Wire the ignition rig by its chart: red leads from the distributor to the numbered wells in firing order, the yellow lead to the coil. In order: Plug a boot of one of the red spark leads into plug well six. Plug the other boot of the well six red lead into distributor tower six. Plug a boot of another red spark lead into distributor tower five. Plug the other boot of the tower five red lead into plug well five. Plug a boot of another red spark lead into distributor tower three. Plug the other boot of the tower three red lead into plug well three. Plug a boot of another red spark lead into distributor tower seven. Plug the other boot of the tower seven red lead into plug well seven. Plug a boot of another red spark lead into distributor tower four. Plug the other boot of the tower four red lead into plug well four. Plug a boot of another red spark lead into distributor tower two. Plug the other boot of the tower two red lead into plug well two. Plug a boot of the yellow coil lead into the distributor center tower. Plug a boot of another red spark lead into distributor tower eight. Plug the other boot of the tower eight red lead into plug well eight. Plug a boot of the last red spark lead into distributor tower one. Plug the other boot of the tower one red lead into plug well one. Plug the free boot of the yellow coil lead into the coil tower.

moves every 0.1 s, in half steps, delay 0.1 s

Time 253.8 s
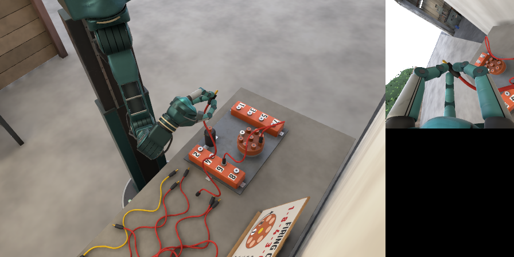C550 R503666419573520565484598488011t500488653i514508652m488507651e439709431

R502508509494500501500
R503520519486500501500
R505530527477498502500
R506536534473496503500
R507544540467496504500
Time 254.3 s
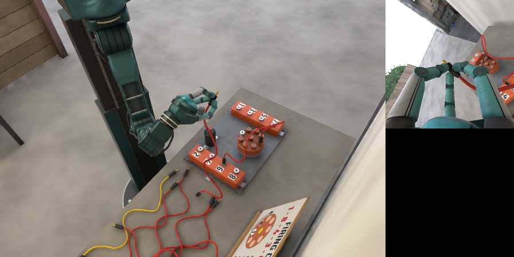C550 R504670424573528563484596477011t500488653i514508652m488507651e439710433

R508552544460496505500
R510560545455494504500
R514564545450492505500
R519566542450492505500
R524568537448492505500
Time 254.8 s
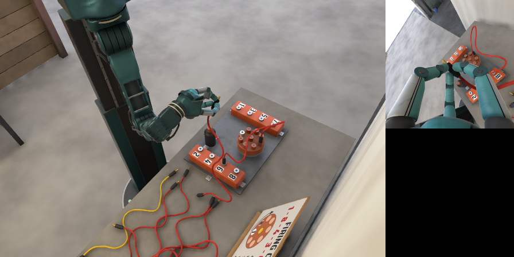C550 R506686435568553550482579441011t500488653i514508652m488507651e440712439

R528568534448490507500
R533564531448490507500
R536562525450490507500
R538564523450490507500
R541560522450490507500
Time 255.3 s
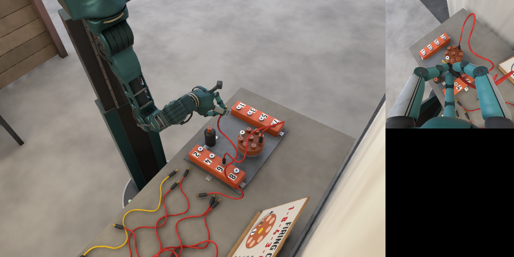C550 R515705442562574526486543411011t500488653i514508652m488507651e442713446

R541558520448488507500
R542556516448486507500
R542556514448486507500
R540556514448486508500t500499500
R540554514450484509500
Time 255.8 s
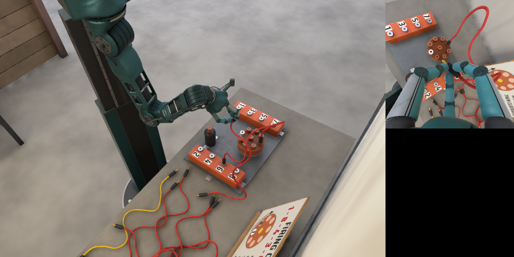C550 R526721446555583495496496400012t500488653i514508652m488507651e446713452

R539552511449482511500
R537552509449484511500
R535552509449484513500
R533552508448482515500
R533550506448482515500
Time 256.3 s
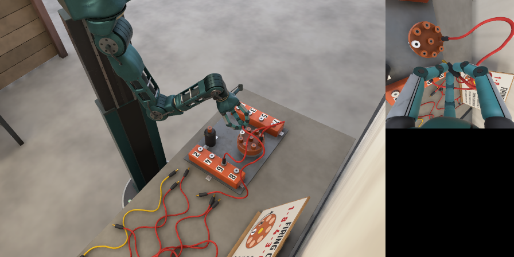C550 R535735448550579465514452413012t500487653i514508652m488507651e451713458

R529548506451480513500
R528542505453480514500
R524538504457482512500
R518528503463484511500
R514522499470484509500
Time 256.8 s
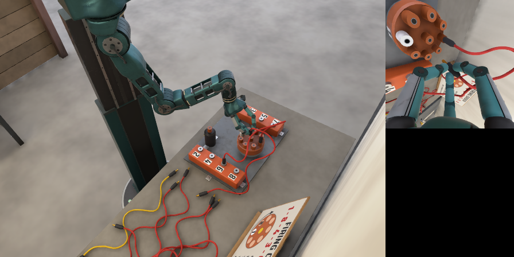C550 R543746449549565442535424444012t500487653i514508652m488507651e457711464

R516520493483490505500
R516520489494496501500
R514514488
R508510491500500500500
hold
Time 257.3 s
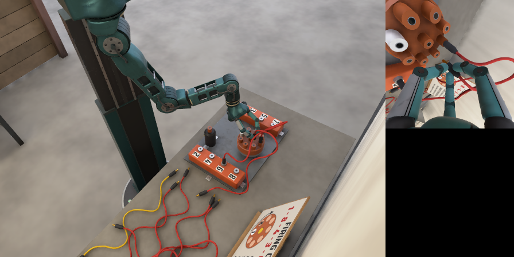C550 R547750447551560438540420455012t500487653i514508652m488507651e460710466

R500500498
hold
hold
R500500500
hold
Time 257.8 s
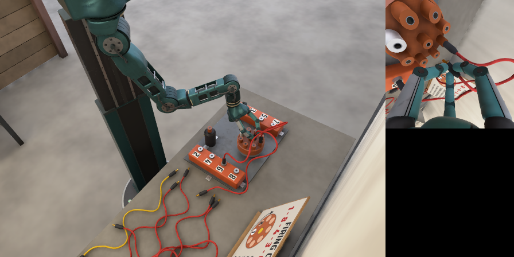C550 R547751446550560438540420455012t500487653i514508652m488507651e460710466

hold
hold
hold
hold
hold
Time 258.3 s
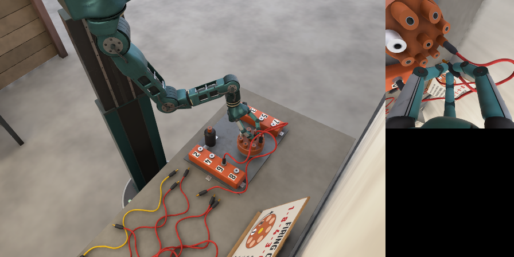C550 R547751446550560438540420455012t500487653i514508652m488507651e460710466

hold
hold
hold
hold
hold
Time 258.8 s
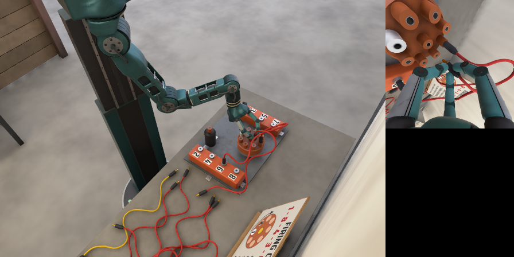C550 R547751446550560438540420455012t500487653i514508652m488507651e460710466

hold
hold
hold
hold
hold
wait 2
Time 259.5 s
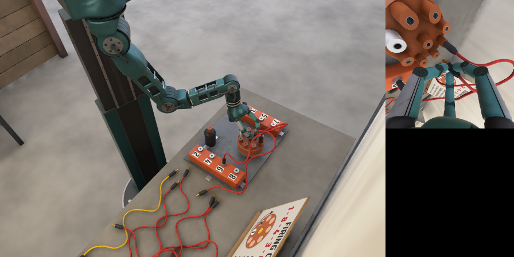C550 R547751446550560438540420455012t500487653i514508652m488507651e460710466

hold
hold
hold
hold
hold
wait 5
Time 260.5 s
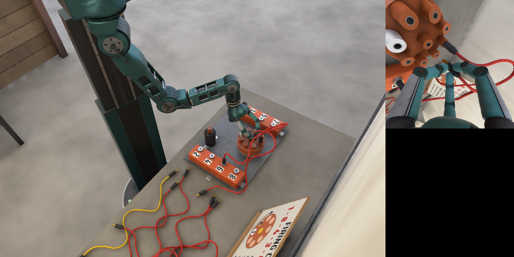C550 R547751446550560438540420455012t500487653i514508652m488507651e460710466

hold
hold
hold
hold
hold
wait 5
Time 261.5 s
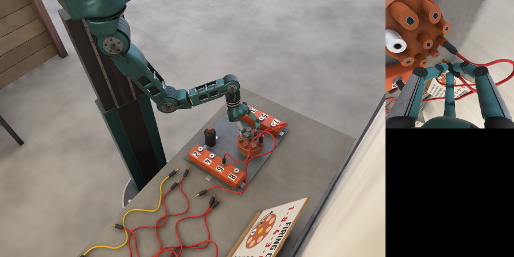C550 R547751446550560438540420455012t500487653i514508652m489507651e460710466

hold
hold
hold
hold
hold
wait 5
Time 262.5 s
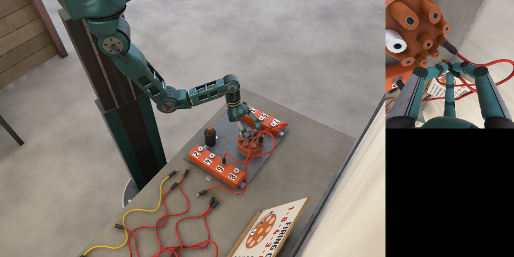C550 R547751446550560438540420455012t500487653i514508652m489507651e460710466

hold
hold
hold
hold
hold
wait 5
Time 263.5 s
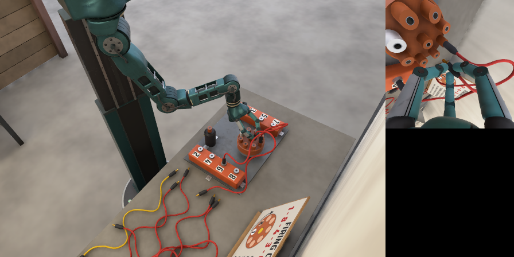C550 R547751446550560438540420455012t500487653i514508652m489507651e460710466

hold
hold
hold
hold
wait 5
R500508498494502501500
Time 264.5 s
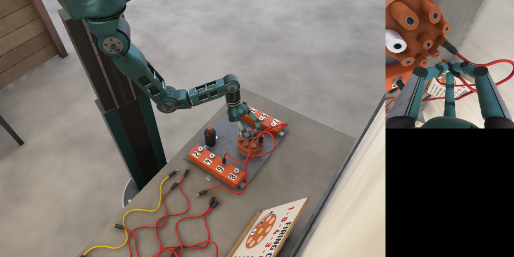C550 R547751446550560438540420455012t500487653i514508652m489507651e460710466

R498516498488506500500
R498520500486508499500
R498518500486508499500
R500514500492504500500
R500510500
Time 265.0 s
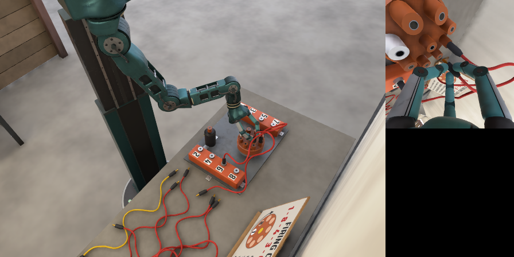C550 R547754446547554430538416461012t500487653i514508652m489507651e461709467

R500508500
R498510500
R498510500502500502500
R500510500504500503500
R502506500511498508500
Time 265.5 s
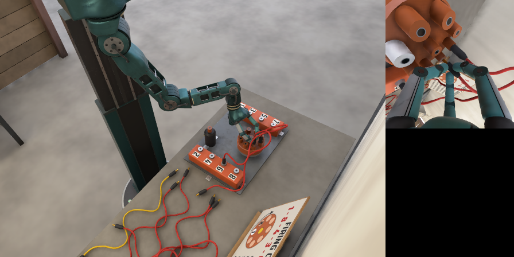C550 R547757446546554429538416461012t500487653i514508652m489507651e462709468

R500506500518498514500
R500506498520498514500t500501500
R500508498516500513500
hold
hold
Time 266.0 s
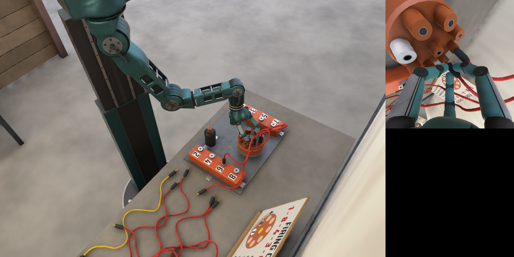C550 R547758446542566438546425452011t500488653i514508652m489507651e465707466

hold
hold
hold
hold
hold
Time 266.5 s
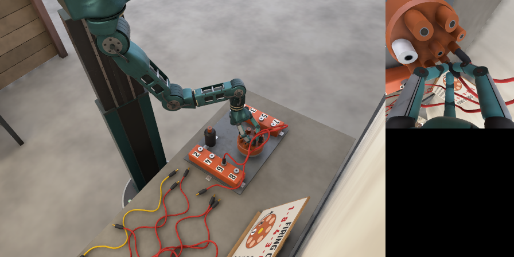C550 R547759446541567438547426451011t500488653i514508652m489507651e466707466

hold
hold
hold
Ri490494495m508496496
R500502500502500500500i496498498m503498498
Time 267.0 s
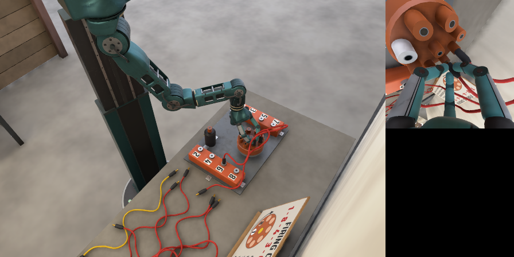C550 R547759446541567438547426451011t500488653i514508652m489507651e466707466

R500494498505504497500i501500500m499500500
R503486496505508493500t500499500
R507480495506512491500t500497500i501501500m499501500
R507480495506512491500t500496500i502501500m498501500
R505484497505506493500t500494500i504502500m496502500
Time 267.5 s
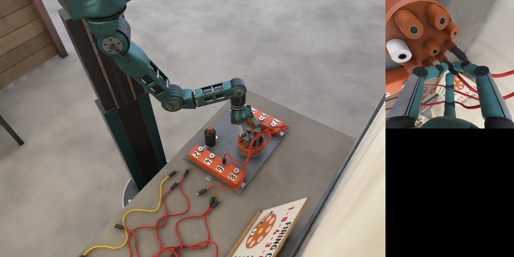C550 R547756445540568438540427445015t500486653i515509652m487508651e466707465

R502494498503502496500t500493500i506503500m494503500
R500500498t500495500i505503501m496503501
Ri503502501m498501501
hold
Ri502501502
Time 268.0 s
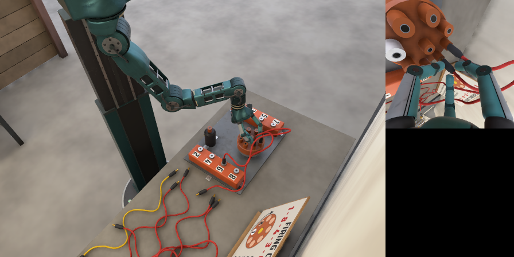C550 R548755445540568439537427443026t500479653i518510652m482511652e465707464

hold
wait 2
Ri491495500m509495501
Ri481489489m519489489
Ri481489489m519489489
Ri482489488m518489488
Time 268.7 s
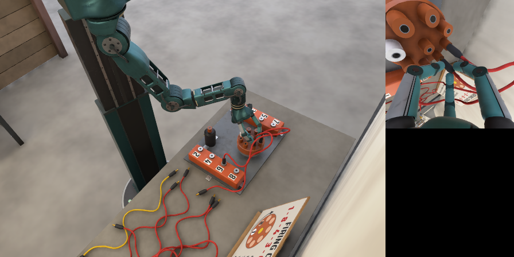C550 R548755445541568439537426443016t500479653i512507652m488507652e465707465

Ri482490488m518490488
hold
Ri482490487m518490487
hold
hold
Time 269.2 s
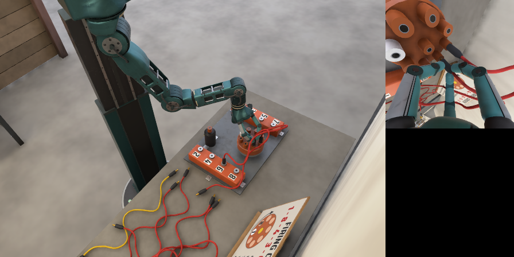C550 R548755445540568439537427443014t500479653i511506650m489506650e465707464

hold
hold
R500504498
R503510496
R503516496
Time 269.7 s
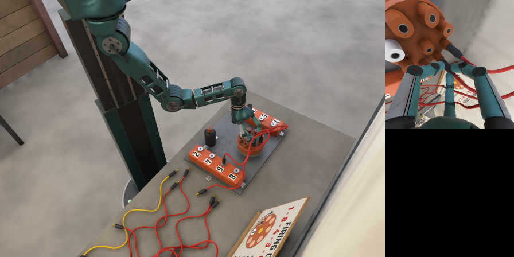C550 R548755445541568439537426443014t500479653i511506650m489506650e465707464

R501522496
R501528496
R501532496
hold
R501524496
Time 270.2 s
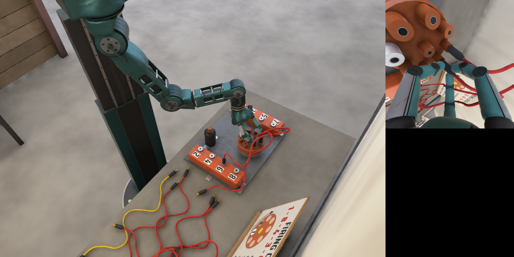C550 R548757444542567438536426444014t500479652i511506649m489506649e466707464

R500512498
R498502500
R498498502
R498496502
R498496502
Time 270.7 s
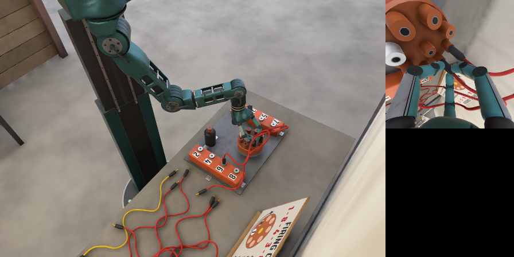C550 R548757445541568439537426443015t500479653i511506649m489506649e465707464

hold
hold
Rt500498500i511506504m489506504
Ri513507504m487507504
Ri514508504m486508504
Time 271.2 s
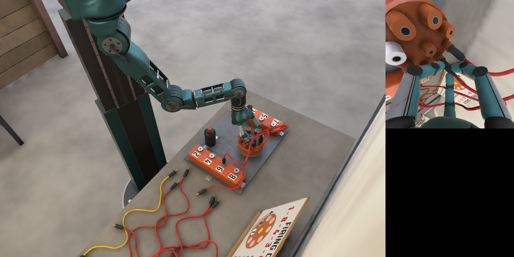C550 R548757445540568439537427443019t500478653i513507650m487508650e465707464

Ri512507503m494504502
Ri511506502m501500500
hold
Ri509505502
hold
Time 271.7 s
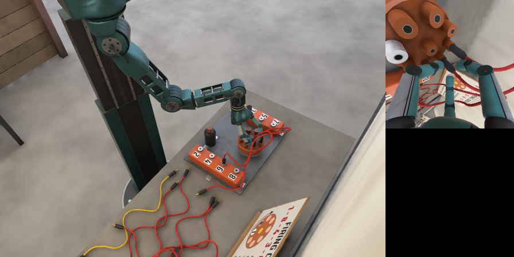C550 R547757445540568439538427443031t500477653i520512652m479512653e465707464

hold
hold
R495478517t500497500i511506502m498501500
R483458537
R467448557
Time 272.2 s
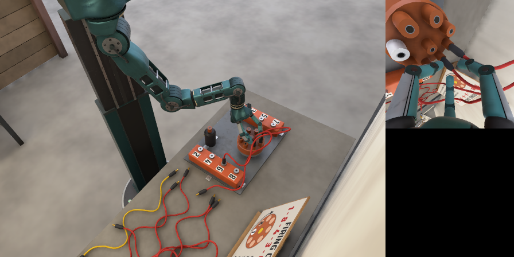C550 R547754447541568439537427443037t500475653i526515654m479512653e465708465

R453446568498500500500i498499499
R439458574495496495500i493496499
R432474569491488492500
R436492537480470496500i495497499
R446504504469456502500
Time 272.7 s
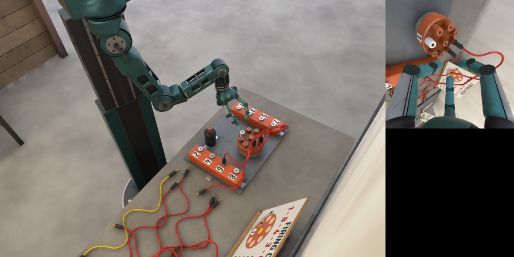C550 R533743464547563439538423449037t500474653i524514653m477513653e454711470

R454510483464448507500
R457510480465446514500
R459510478466448518500
R461510478466448520500
R466510477467448524500
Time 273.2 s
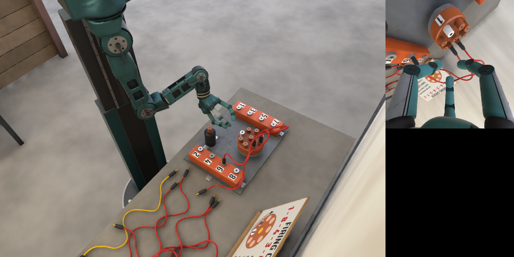C550 R521745460568552449560420498036t500474653i523513653m477513653e435716464

R468508478469450527500
R470508476470452529500
R470506476472452531500
R472506476471454535500
R474506477471454537500
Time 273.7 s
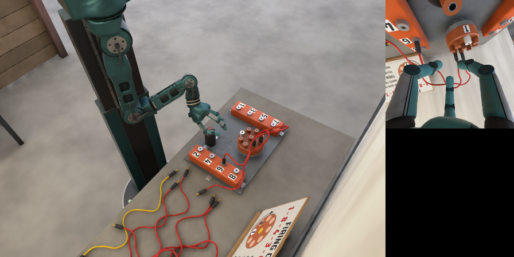C550 R513747454573559467567443547036t500474653i523513653m477513653e423716459

R476506475472456542500
R477508473473458544500
R479506472475460544500
R481506472475462546500
R481508470474464550500
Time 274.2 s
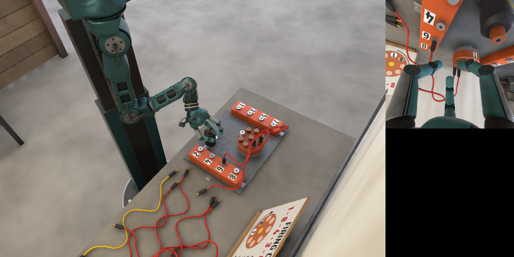C550 R506749448558578477556483581036t500474653i523513653m477513653e420716459

R482508468474468552500
R481508462476472554500
R478510455479478557500
R471514440481492556500
R467518425485506550500
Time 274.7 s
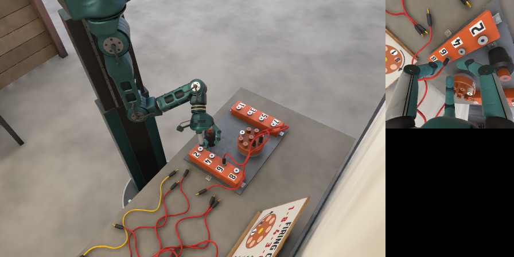C550 R500752437521593470532523592036t500474653i523513653m477513653e428716461

R470528409489524539500
R477538404493536529500
R491548419494540521500
R505554440495538517500
R513556462496528511500
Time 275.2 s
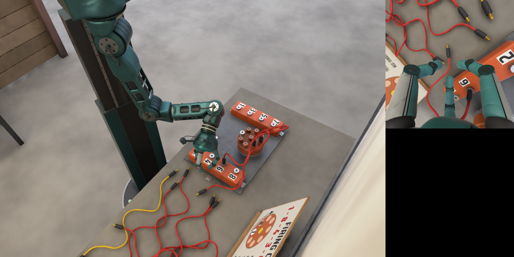C550 R493762415484592463544540580036t500474653i523513653m477513653e443715460

R512550478497518506500
R506536489498510502500
R503518494
R500508498
R500502500500500500500
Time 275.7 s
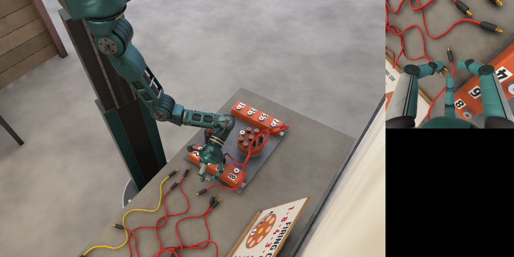C550 R495771410475590464552544574036t500474653i523513653m477513653e456711456

hold
hold
hold
hold
R494514491t500502500i498499500m502499500
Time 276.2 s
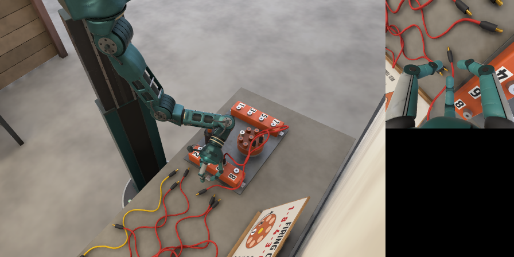C550 R495771410475590464552544574036t500474653i523513653m477513653e456711456

R490530480498500502500t500504499i495497498m506497498
R489540473t500502500i498499500m502499500
R491538474498500502500
R490532478
R493524484498500502500
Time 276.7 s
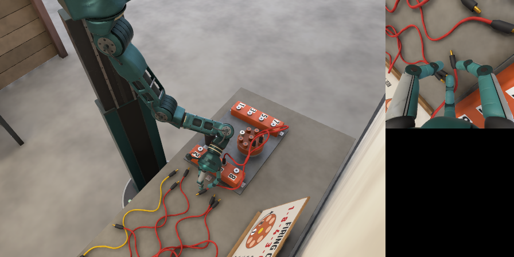C550 R493779405474589463551546573031t500476653i521512652m480512653e458710454

R496516489
R497510493
hold
hold
hold
R494508499505500497500
